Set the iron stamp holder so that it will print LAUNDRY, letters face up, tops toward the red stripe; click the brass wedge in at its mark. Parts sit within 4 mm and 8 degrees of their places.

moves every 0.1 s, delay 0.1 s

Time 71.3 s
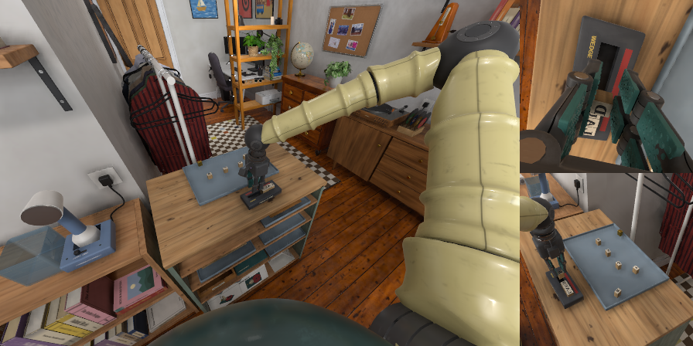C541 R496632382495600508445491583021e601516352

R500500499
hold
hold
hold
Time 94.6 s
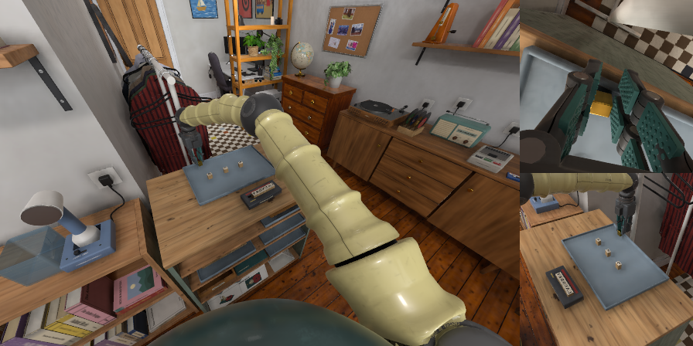C541 R417643443500600501575499566021e502550365

R507468493500497500500e514476500
R515462486500493500500e524461498
R526468474500487499500e539453498
R536480463500482499500
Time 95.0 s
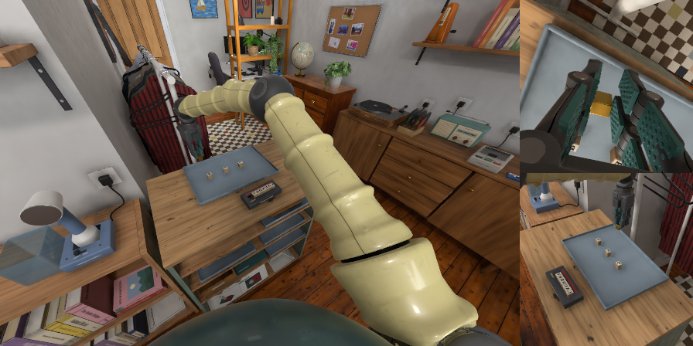C541 R423629437501600502567498574021e512534365

R543491458501477499500
R546496456501474498500
R547498453501472498500e555468494
R546499453500472499500e556474494
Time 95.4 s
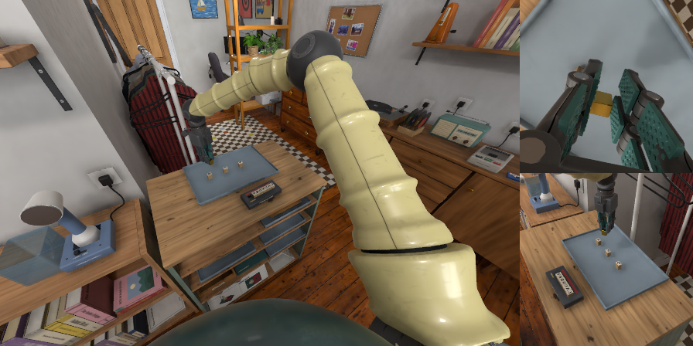C541 R442626419501600506536494593021e536516362

R547500454500472499500e555478492
R547500454501472499500e554481491
R547500453501472499500e554484489
R547500454501472499500e554487488
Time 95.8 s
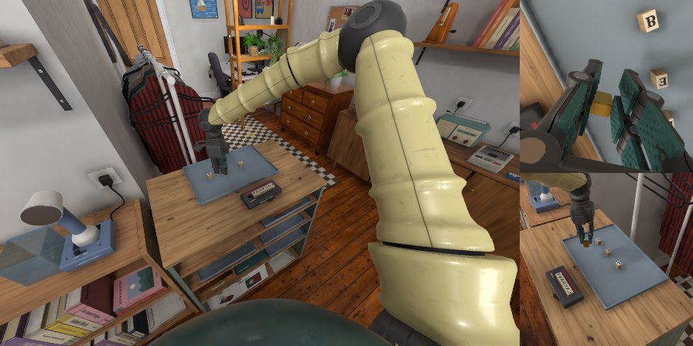C541 R462626399499600508495492600021e559507358

R546502454501472500500e554491487
R544503456501472500500e553495487
R539506461501475500500e547501490
R532510468500479500500e537504493
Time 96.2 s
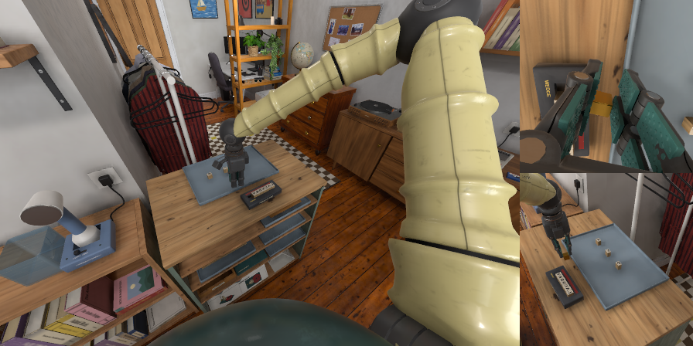C541 R480628381495599510457489590021e581504352

R521513479500486500500e522506497
R510514490500492500500e509506501
R503509496e502505503
R500504499500499499500
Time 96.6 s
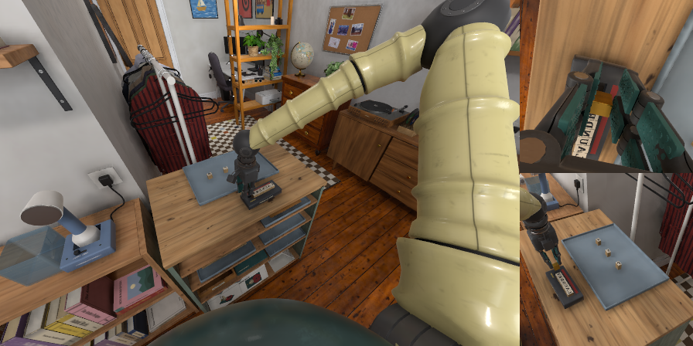C541 R486633375493599509445489582021e587506352

hold
hold
R501505500499499500500
R502510500
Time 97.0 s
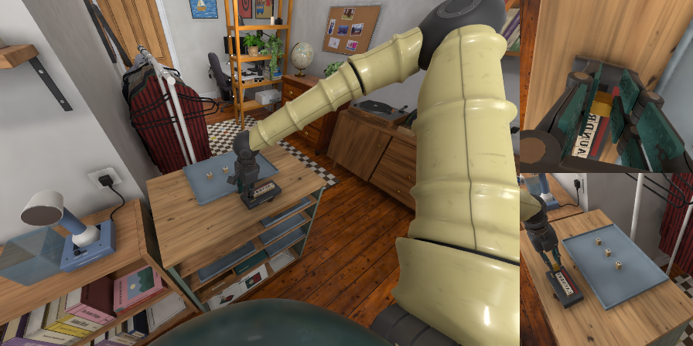C541 R486634375494599509444489582021e587507353

R502511501
R502508502
R501506501
R501505500
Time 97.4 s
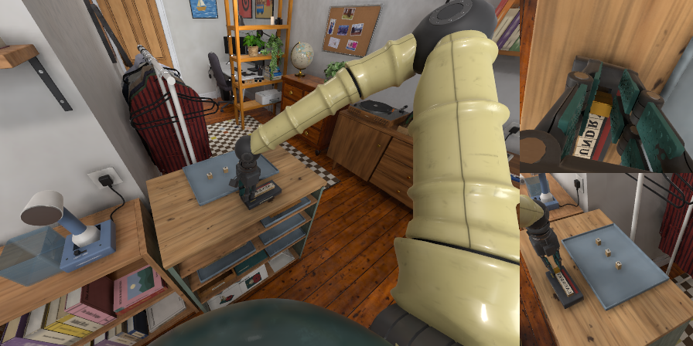C541 R487638375493599508443490582021e586509354

R501504499
R501503498
R500503500497500498500
R498504501494500496500
